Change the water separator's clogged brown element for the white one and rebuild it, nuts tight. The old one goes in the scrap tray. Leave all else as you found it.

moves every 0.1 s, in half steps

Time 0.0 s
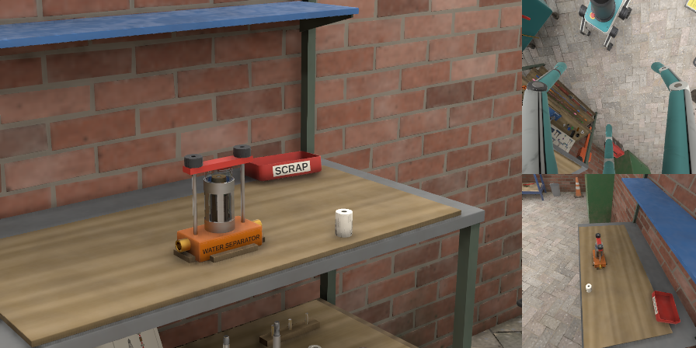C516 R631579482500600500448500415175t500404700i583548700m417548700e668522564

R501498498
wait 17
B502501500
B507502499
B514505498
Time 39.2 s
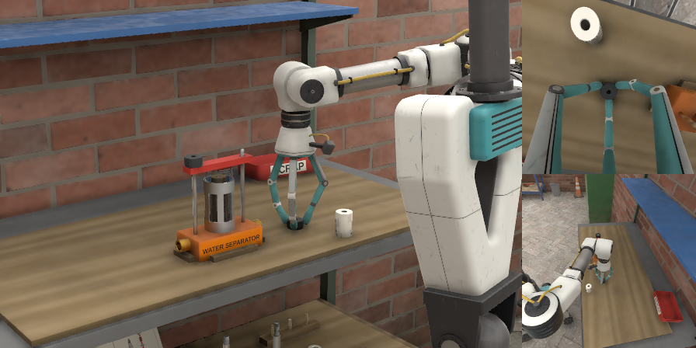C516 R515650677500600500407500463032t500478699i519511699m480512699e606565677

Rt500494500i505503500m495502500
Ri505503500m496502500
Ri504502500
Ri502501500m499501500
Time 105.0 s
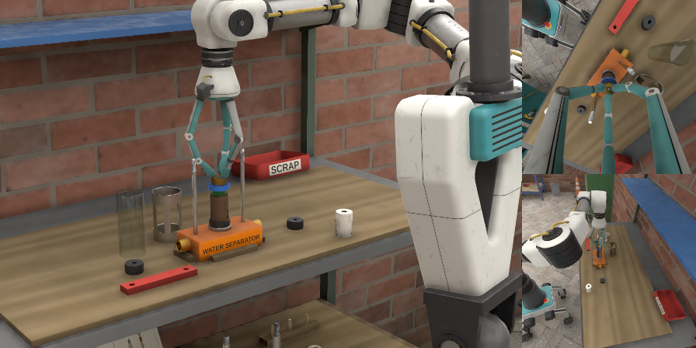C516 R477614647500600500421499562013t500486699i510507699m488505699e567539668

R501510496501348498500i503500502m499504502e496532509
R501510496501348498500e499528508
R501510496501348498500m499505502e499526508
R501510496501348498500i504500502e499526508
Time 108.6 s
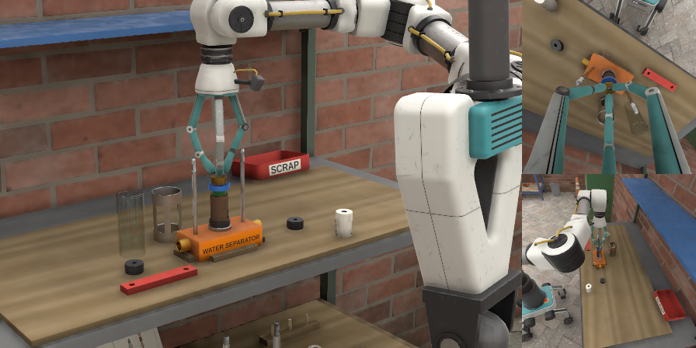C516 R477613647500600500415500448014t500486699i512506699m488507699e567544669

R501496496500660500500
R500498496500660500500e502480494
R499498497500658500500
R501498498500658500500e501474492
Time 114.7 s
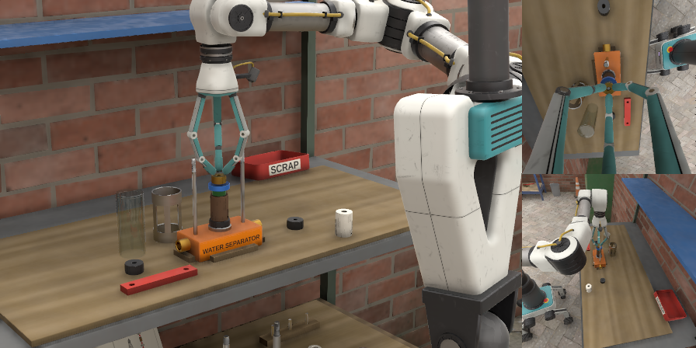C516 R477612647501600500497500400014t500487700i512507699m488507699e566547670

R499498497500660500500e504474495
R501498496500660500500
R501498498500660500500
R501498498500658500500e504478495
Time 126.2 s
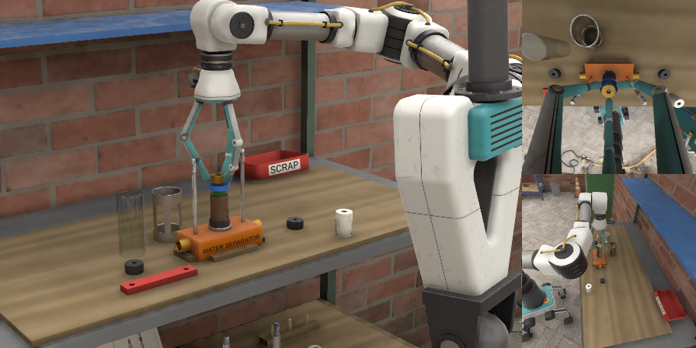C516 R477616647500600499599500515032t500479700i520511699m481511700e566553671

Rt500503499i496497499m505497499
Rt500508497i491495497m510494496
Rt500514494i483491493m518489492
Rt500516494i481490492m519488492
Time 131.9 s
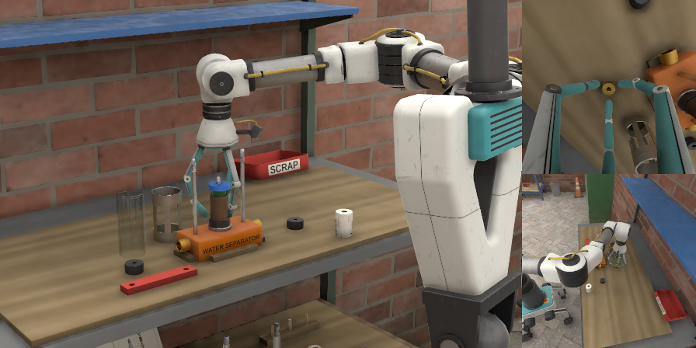C516 R474646683500600500462500407046t500471699i525515700m475514699e566564672

R501380487500566500500e502438494
R501366481500596500500t500499500
R501362470500618500500
R504362458500628500500
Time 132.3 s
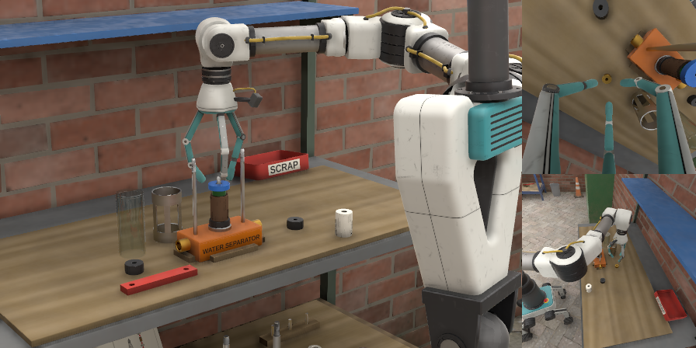C516 R474626681499600500426500433052t500468700i528516700m472516699e567553671

R506368442498630499500
R506378425498632499500e498428482
R509402402498632499500e501430481
R511430386499632497500e501438481
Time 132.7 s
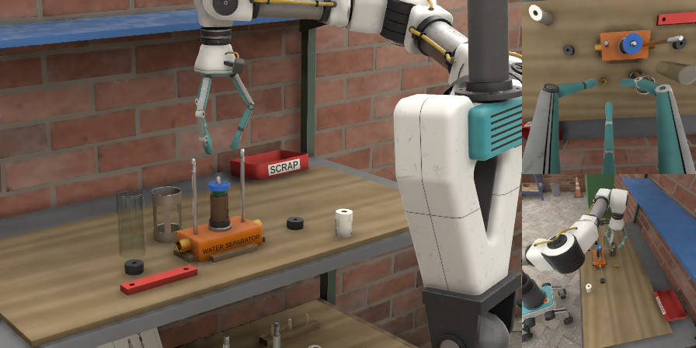C516 R475606670499600500400499500052t500468700i528516700m472516699e567542669

R513478376498632499500e505456487
R511522380498626499500
R511564401498606499500
R507586429498578499500
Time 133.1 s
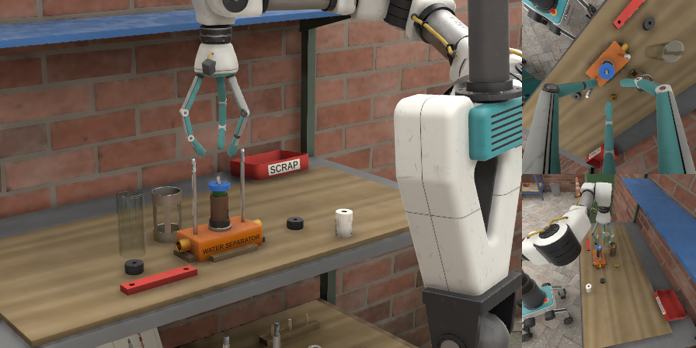C516 R477606652500600501423500564052t500468700i528516700m472516699e568536667

R505584461498546499500
R503566482
R501540492
R500522496t500503500i497498500m502499500
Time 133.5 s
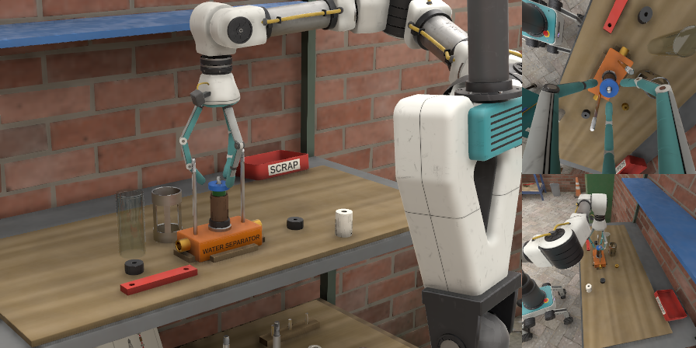C516 R477618647500600500438500578052t500468700i528516700m472516699e567540668

R501510496t500509500i493496500m507496500
Rt500511500i491495500m510494500
Rt500503499i496498499m504498499
Rt500508497i489494496m510494497
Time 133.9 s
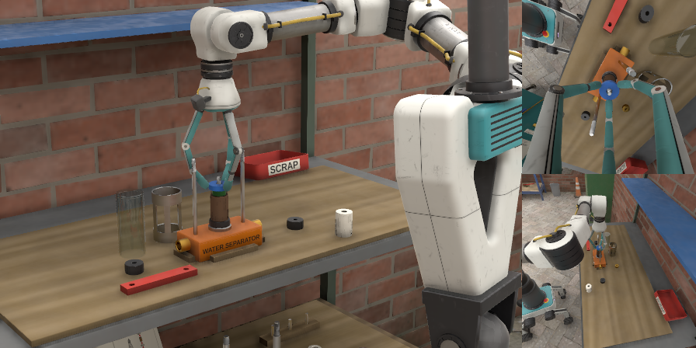C516 R478620647500600500438500578037t500476700i522513700m478513700e567541668

Rt500514495i481489493m517490494
Rt500516495i479488492m520488493
Rt500515496i479488493m520489493
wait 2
R499488497
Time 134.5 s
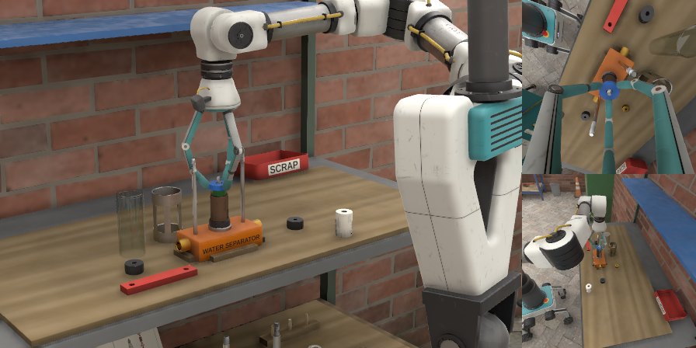C516 R477620647500600500437500578034t500478698i520512699m479512699e567541668

R499478497
R499458497e500480494
R500444500e501474492
R492442510
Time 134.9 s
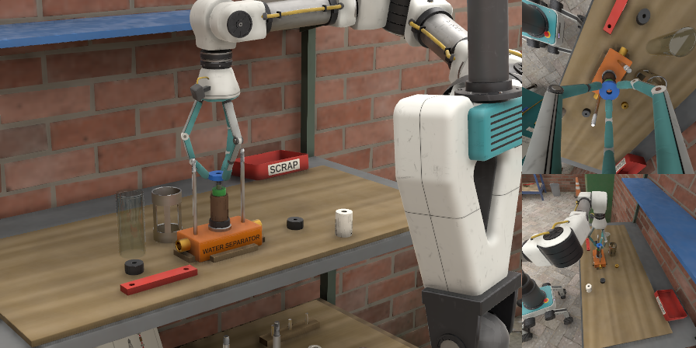C516 R477614647500600500438500578034t500478698i520512699m479512699e567538667

R481452527
R463482554
R451514580
R443546594502500501500e457536494
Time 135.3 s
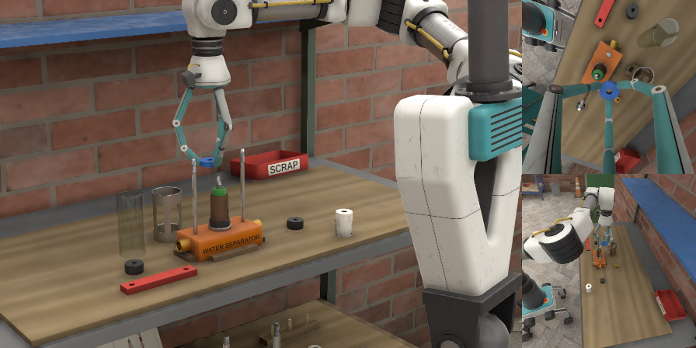C516 R471611656500600499437501578034t500478698i520512699m479512699e564538666

R441566595
R442580591
R447588584
R452600578t500514496m521490493
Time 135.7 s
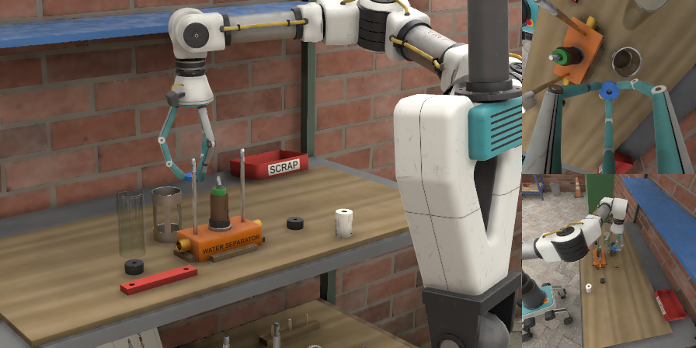C516 R462625672501600499437501578034t500478698i520512699m479512699e555546664

R457606569
R466610553e453568483
R476608538e463560485
R487590521
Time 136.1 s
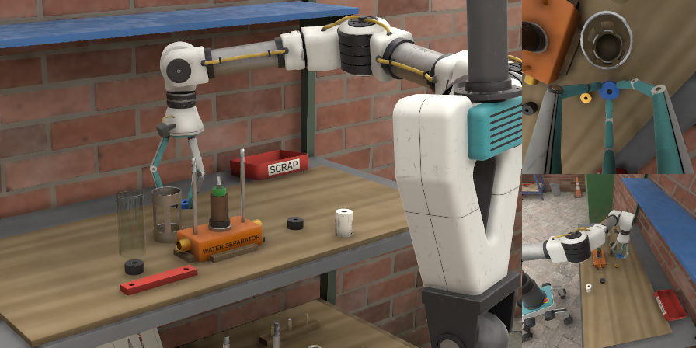C516 R457643681500600500437501578034t500478698i521512699m479513699e547557662

R494568509
R498542499
R501524496
hold
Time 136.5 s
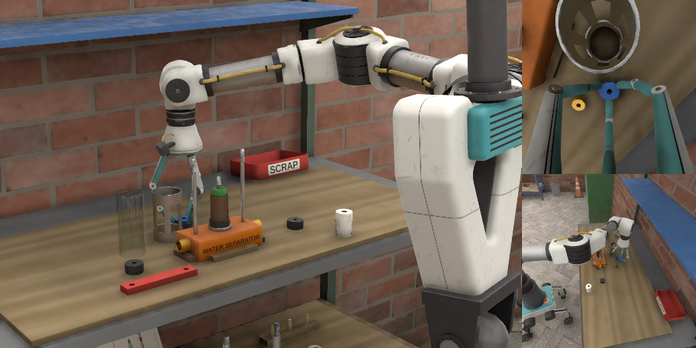C516 R456650681500600500437500578034t500478698i521512699m479513699e546561662

Rt500510498i484492495m516491495
Rt500503500i494497499m505497499
Rt500499500i501500500m499500500
Ri501501500m499501500
Rt500499500i501501500m499501500
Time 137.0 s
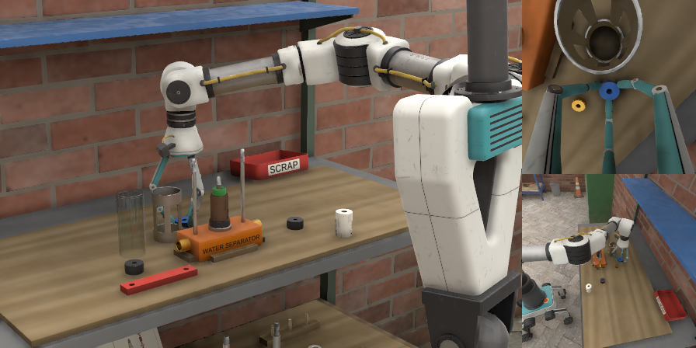C516 R456651681500600500437500578038t500476699i522513699m477513699e546562662

Rt500498500i502501500m499501500
Rt500494500i505503500m496503500
Rt500494500m496503500
Rt500495500m497502500
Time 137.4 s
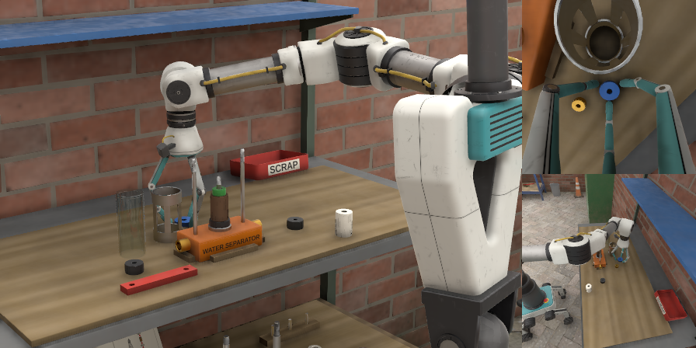C516 R456651681500600500437500578049t500470699i527516699m473516699e546562662

Rt500497501
Rm499500500
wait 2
R501494498
R501488498
R501478498
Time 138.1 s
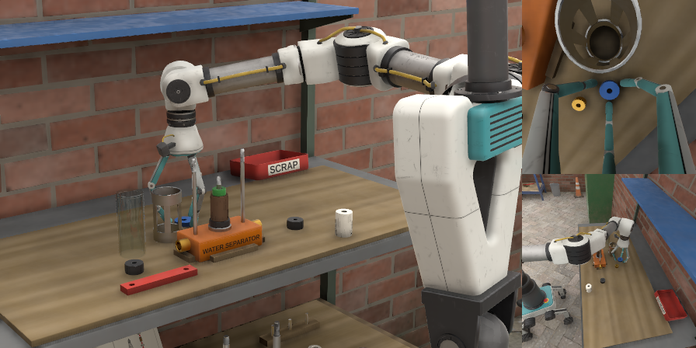C516 R456650681500600500437500578052t500468700i528516699m472516699e546562662

R502466494t500503500i498499500m502499500
R504442489t500505500i496498500m504498500
R511416478t500505500i496498500
R521392463t500505500i496498500m504498500e527442509
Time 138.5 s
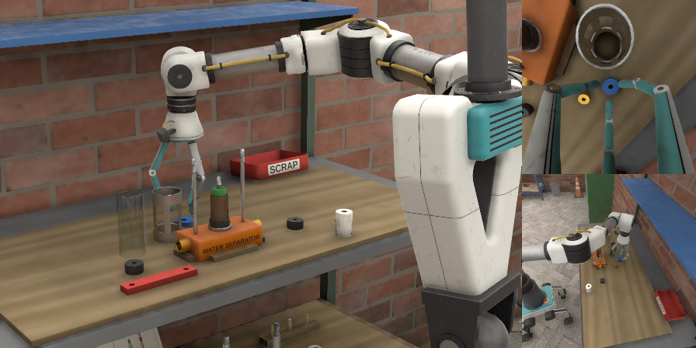C516 R457641680500600500437500578042t500473700i524514699m476514699e547558662

R532384446t500502500i498499500m501499500e539432511
R543384429t500507498i491495498m508495498
R550390419t500502500i499499500m501499500
R556400408t500499501m500500501
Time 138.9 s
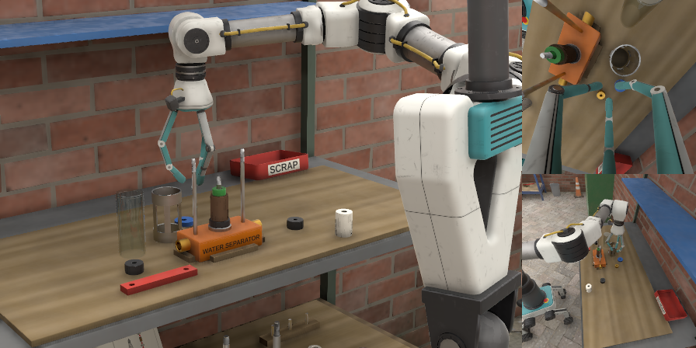C516 R464623669499600501437499578032t500478699i519511699m480512699e555547665

R561412401t500497501
R564432394e552458510
R564456394e543462506
R554498412
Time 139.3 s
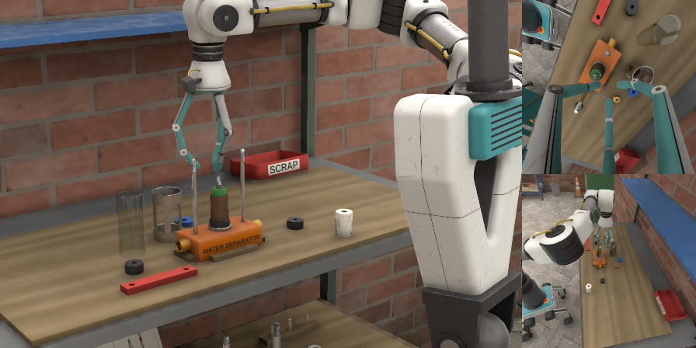C516 R474612653499600501437499578036t500476700i521512699m479513700e564539667

R539534436
R523554464
R509556482
R503540493
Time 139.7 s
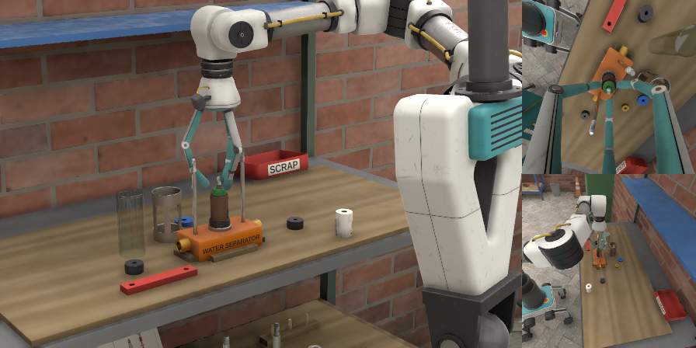C516 R477620647500600501437500578036t500476700i521512699m479513700e567540668

R500526496
hold
hold
hold
Rt500503500i498499500m503498500
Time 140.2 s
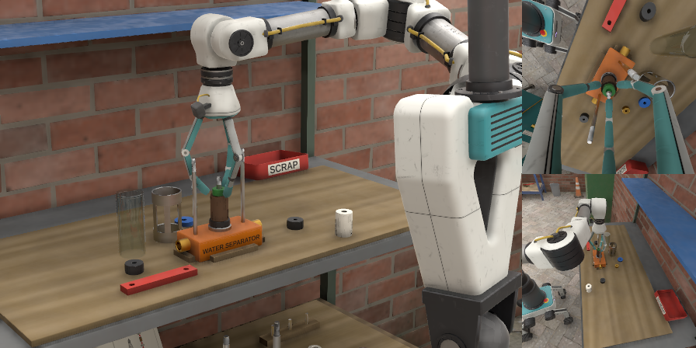C516 R477623647500600500437500578036t500476700i521512699m479513700e567542668

Rt500509500i493496500m507496500
Rt500503500i498499500m502499500
Rt500505498i493496498m507496498
Rt500503500i499499500m502499500
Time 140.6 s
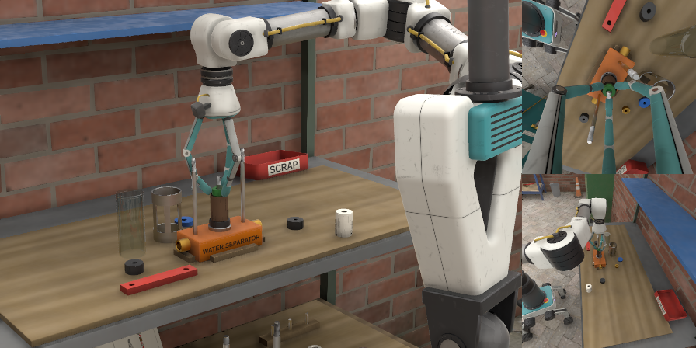C516 R477623647500600500437500578024t500482699i516509699m484510699e567542668

Ri497498501m504498501
Rt500503499i495497499m505497498
Rt500509496i487493495m513492494
Rt500515494i480489491m520488491
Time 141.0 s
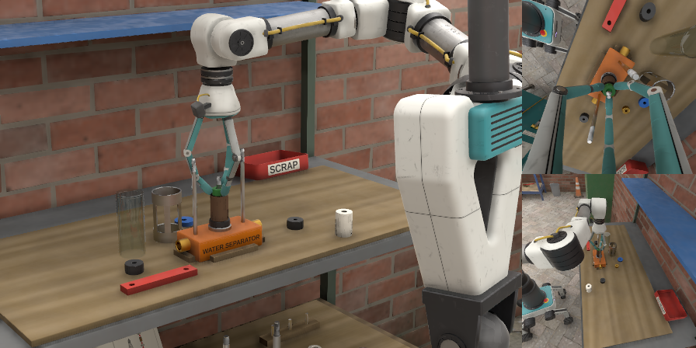C516 R477623647500600500437500578021t500484699i515508699m485508699e567542668

Rt500514495
hold
Rm520490492
hold
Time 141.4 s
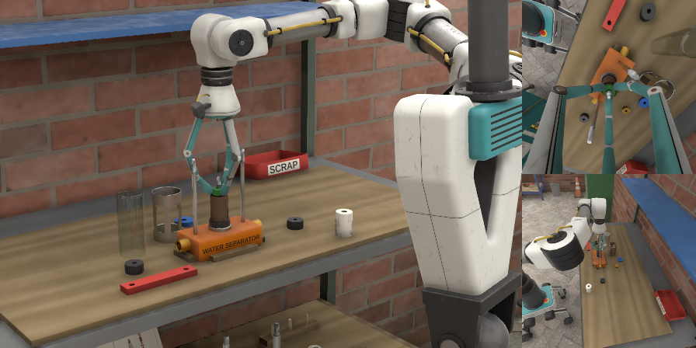C516 R477623647500600500437500578020t500484698i514508699m486508699e567542668

hold
R501486498
R501470498
R501444498
R502420501e506468491
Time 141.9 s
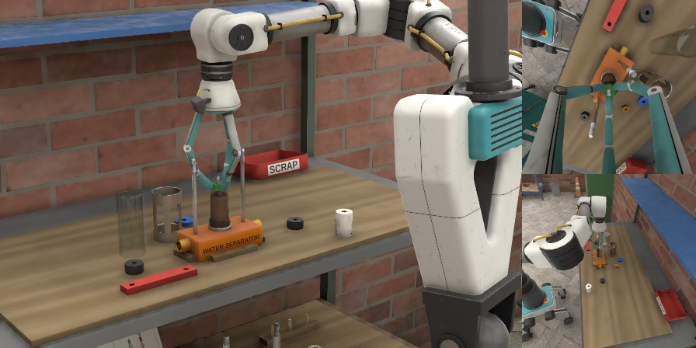C516 R477619647500600500437500578020t500485698i514508699m486508699e567541668

R507400514e513458490
R515388534
R528404565
R539432595t500512496i480491492
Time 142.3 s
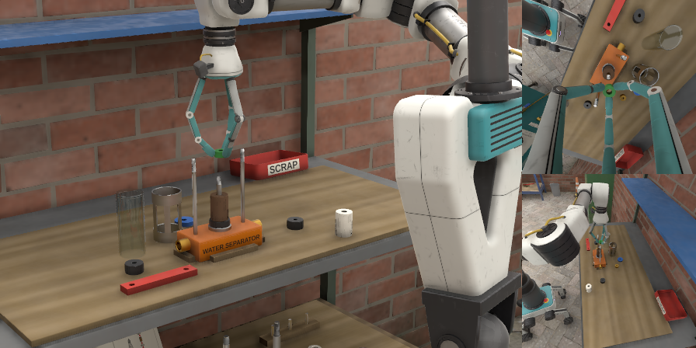C516 R479603652500600500437499578020t500485698i515508699m486508699e570534667

R547480614
R548522618e551528524
R545564608501500498500
R538590593
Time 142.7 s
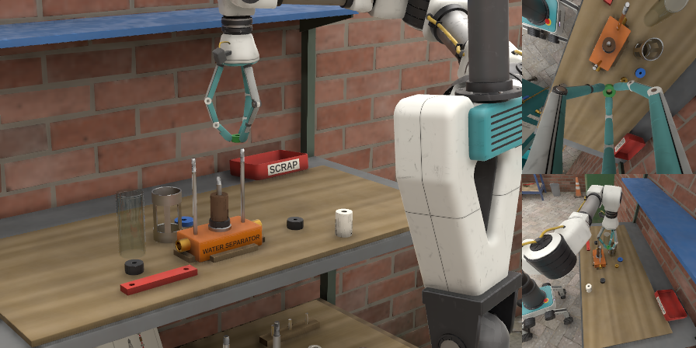C516 R487604671500600500437500578020t500485698i514508699m485508699e579537670

R531612573
R523624556e520560521
R519634540e515558517
R512636529
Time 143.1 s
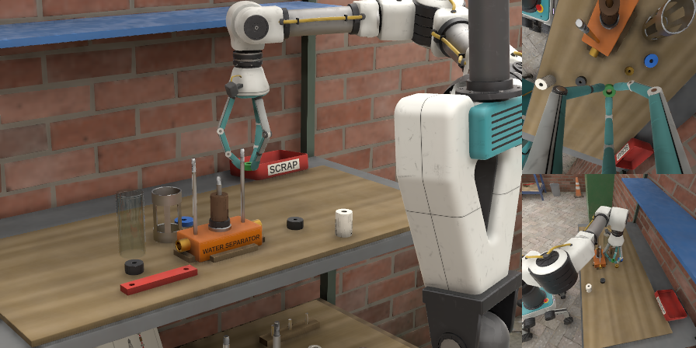C516 R491623682500600500438500578020t500485698i514508699m485508699e583546674

R509636516
R505626509
R503602503
R503572499m521491492
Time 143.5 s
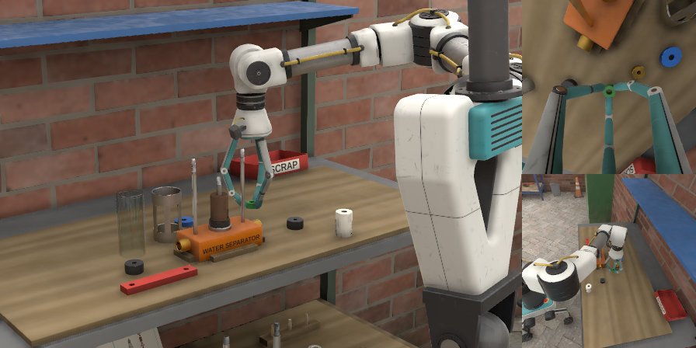C516 R492644684501600500437501578020t500485698i514508699m485508699e582556676

R501544498
R501524496
R501512496
Rt500509497i485493494m515493494e498496499
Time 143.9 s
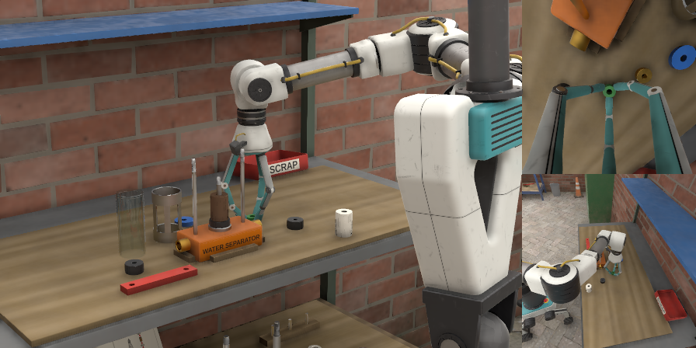C516 R492650684500600500437500578020t500485698i514508699m486509699e582559676

Rt500503499i495497498m505497498
Rt500499500i501500500m499500500
Rt500499500i501501500m499501500
Rt500498500i501501500m499501500
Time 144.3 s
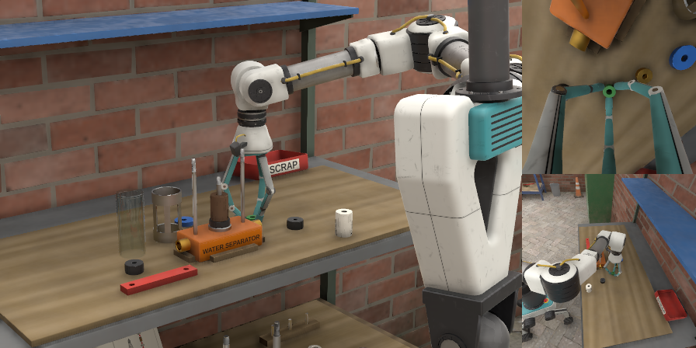C516 R492651684500600500437500578024t500483698i516509699m484510699e582558676

Rt500498500i502501500m498501500
Rt500495500i504502500m496502500
Ri504502500
Rt500496501m497502501
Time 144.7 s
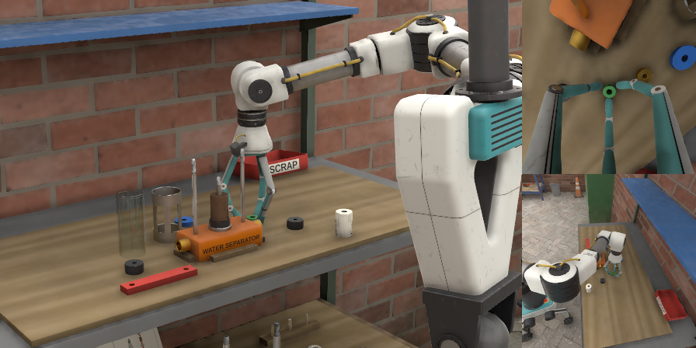C516 R492651684500600500437500578033t500477698i521512699m480512699e582558676

hold
Rt500498501i501501501
Rm498501500
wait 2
R501492498
R501486498
R499476497
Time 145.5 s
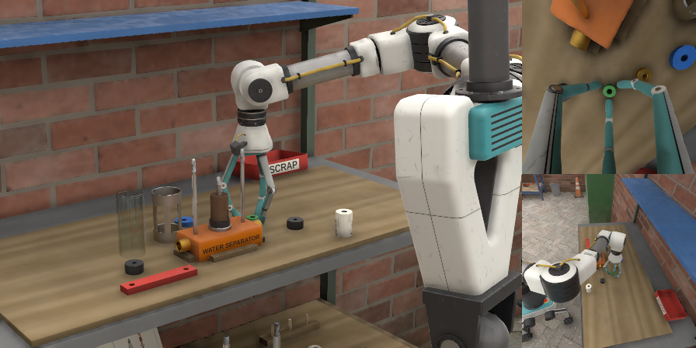C516 R492650685500600500437500578037t500476699i522512700m478513699e582558676

R500464496t500497500i502501500m498501500
R497434492t500496500i504502500m497502500
R496404488i503502500
R493376475
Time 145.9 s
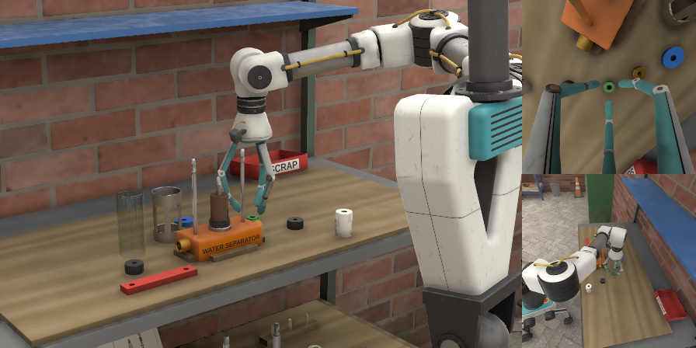C516 R492642684500600500437500578044t500472699i525514700m475514699e583554675

R489364463t500499500
R482360452e487438484
R478360442e478434480
R474364431e473432476
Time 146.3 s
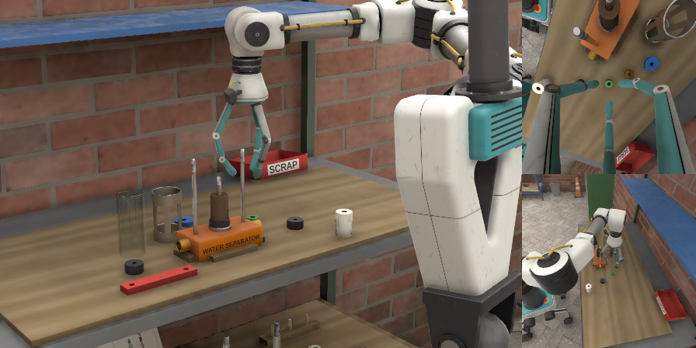C516 R489620678500600500438500578045t500471700i525515700m475515699e582545673

R471370422
R467380409
R463398399
R460436394
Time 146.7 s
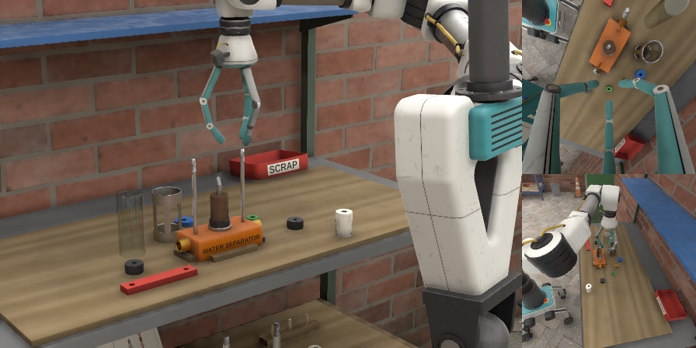C516 R484600665500600501438500578045t500471700i525515700m475515699e576535669

R462482396e453478477
R468544412e461504489
R475592434e468528500
R485624457e478554513
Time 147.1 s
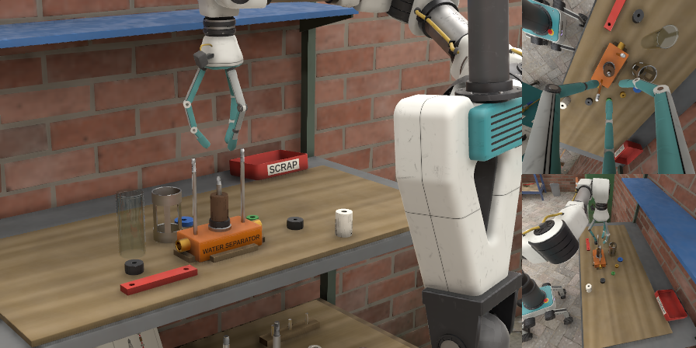C516 R478603650501600501438500578045t500471700i525515700m475515699e569533666

R493632475e487558516
R499614487
R501588492
R502558494
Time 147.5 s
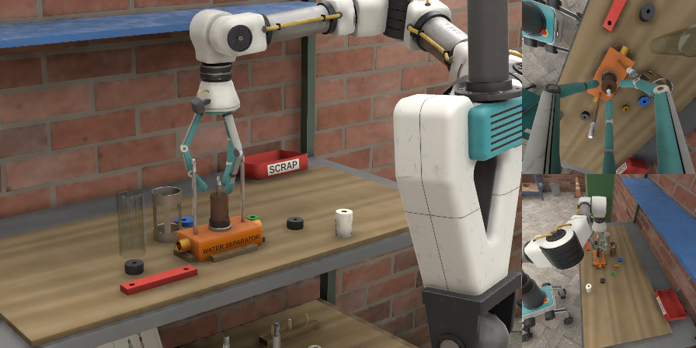C516 R477623647501600500438500578045t500471700i525515700m475515699e566541668

R501536496
hold
R501506498
hold
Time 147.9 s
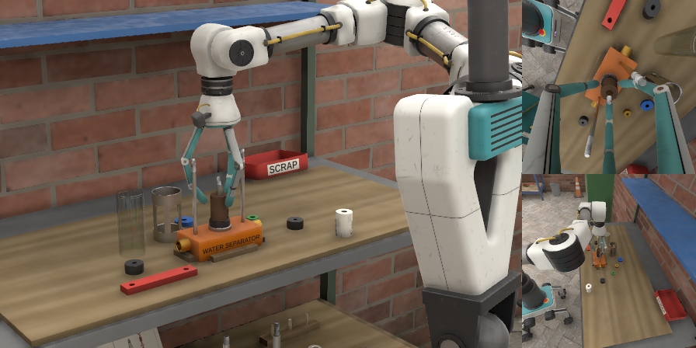C516 R477627647500600500437500578045t500471700i525515700m475515699e566544669

Rt500503500i497498500m502498500
Rt500508500i492495500m507496500
Rt500503500i498499499m502499500
Rt500506498i493496497m507496498
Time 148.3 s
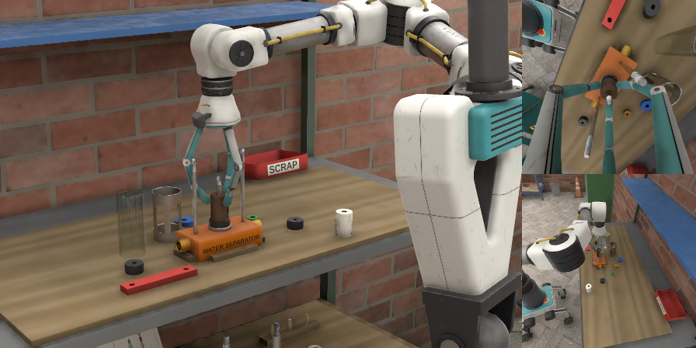C516 R477627647500600500437500578034t500477700i520511700m480512699e566544669

Rt500511497i485491495m514492496
Rt500517495i478487493m521488493
Rt500513497i482490495m517491495
hold
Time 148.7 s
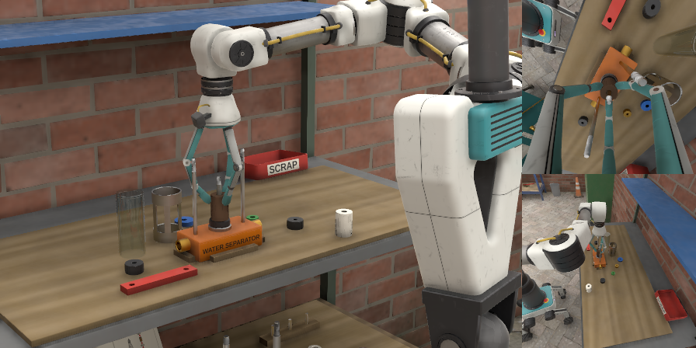C516 R477627647500600500437500578028t500480698i518510699m482510699e566544669

Ri482490494m517490494
Rt500512496i481490493
hold
Rt500513496i481489493m519490493
Ri480488492
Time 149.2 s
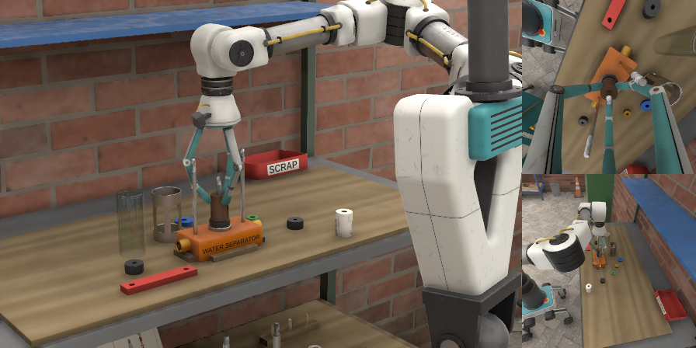C516 R477627647500600500437500578028t500480698i517510699m482510699e566544669

R500492496t500513496m520489493
R500482496i479488492
R499462497
R501442498
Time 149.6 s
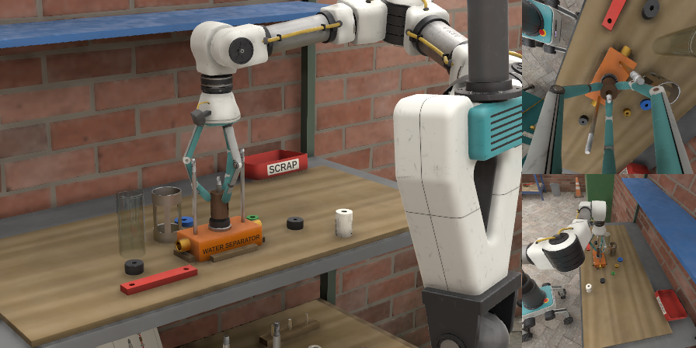C516 R477626647500600500437500578027t500480698i517510699m482510699e566543669

R501424498
R501416496e508462490
R500412496
R500410496
